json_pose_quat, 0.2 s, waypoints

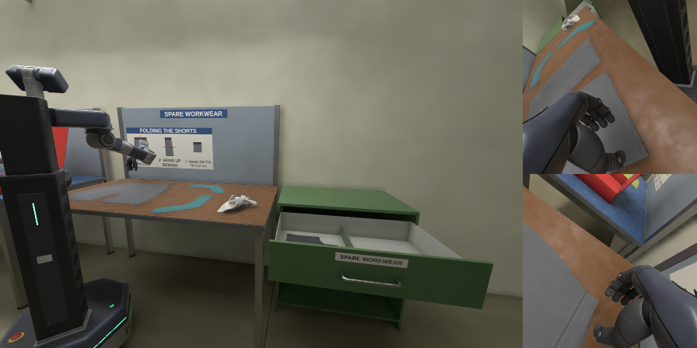R 620 -304 928, 0 0 -100, 69 72 0, 45, tips 15 17 124, 21 77 125, 4 76 125, -12 78 122, -28 79 110. L 386 87 880, 0 1 -100, 64 76 0, 44, tips 15 -17 124, 21 -76 125, 4 -76 125, -12 -77 122, -28 -79 109. Base. Camera -1314 -436 1199, 85 -49 -18, -50 -87 1
{"right": {"position": [0.620, -0.304, 0.928], "rotation": [0.002, -0.375, -0.927, 0.000], "gripper": 0.045, "thumb": [0.015, 0.017, 0.124], "index": [0.021, 0.077, 0.125], "middle": [0.004, 0.076, 0.125], "ring": [-0.012, 0.078, 0.122], "little": [-0.028, 0.079, 0.110]}, "left": {"position": [0.386, 0.087, 0.880], "rotation": [0.002, -0.343, -0.939, -0.003], "gripper": 0.044, "thumb": [0.015, -0.017, 0.124], "index": [0.021, -0.076, 0.125], "middle": [0.004, -0.076, 0.125], "ring": [-0.012, -0.077, 0.122], "little": [-0.028, -0.079, 0.109]}, "base": [0.000, 0.000, 0.000]}

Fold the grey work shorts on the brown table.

{"right": {"position": [0.642, -0.292, 0.861], "rotation": [0.000, -0.359, -0.934, -0.002], "gripper": 0.044, "index": [0.021, 0.076, 0.125], "little": [-0.028, 0.080, 0.110]}, "left": {"position": [0.383, 0.087, 0.848], "rotation": [-0.003, -0.342, -0.940, -0.004], "gripper": 0.045, "index": [0.021, -0.077, 0.125], "little": [-0.027, -0.080, 0.109]}}
